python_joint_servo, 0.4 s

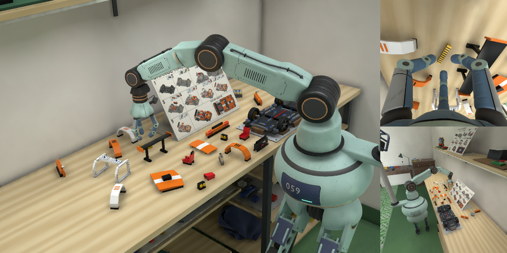R joints 74 62 53 9 62 -147, 163 -649 70, 0 0 -100, 35 94 0, 36, tips 0 -26 146, 22 12 147, -23 13 146. Torso joints 261. Base. Camera 1217 626 928, -64 -62 -45, -67 74 -5
arm.servo_j([1.284, 1.088, 0.929, 0.158, 1.089, -2.566])
arm.gripper.move(0.036)
arm.move_thumb(0.000, -0.026, 0.146)
arm.move_index(0.022, 0.012, 0.147)
arm.move_middle(-0.023, 0.013, 0.146)
torso.move(0.261)
base.move(0.000, 0.000, 0.000)

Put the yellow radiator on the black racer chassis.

arm.servo_j([1.278, 1.116, 0.945, 0.162, 1.046, -2.568])
arm.gripper.move(0.030)
arm.move_thumb(0.000, -0.022, 0.146)
arm.move_index(0.018, 0.010, 0.147)
arm.move_middle(-0.019, 0.011, 0.146)
